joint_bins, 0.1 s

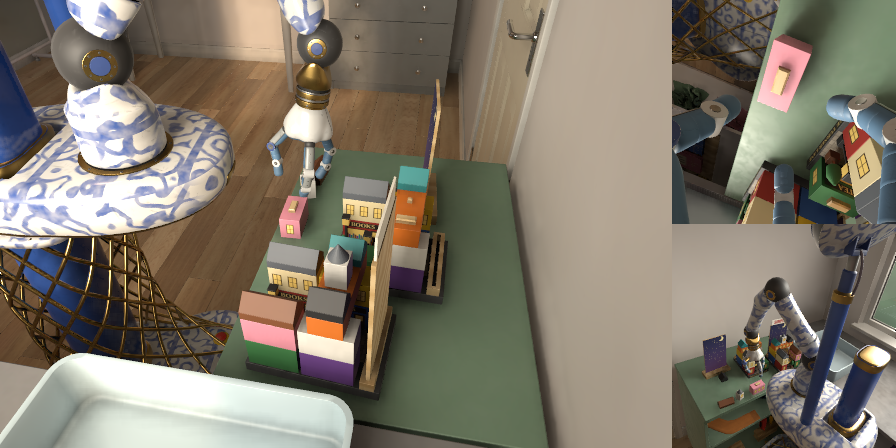R joints -35 31 -25 129 16 34 14, 357 56 132, -17 -10 -98, 95 -28 -14, 75, tips 0 -46 146, 39 23 146, -40 23 147. Torso joints 584. Base. Camera 487 -688 649, -7 76 -65, 100 7 -1

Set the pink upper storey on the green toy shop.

129 135 133 127 127 122 123 135 128 128 128 128 128 128 128 128 128 128 128 128 128
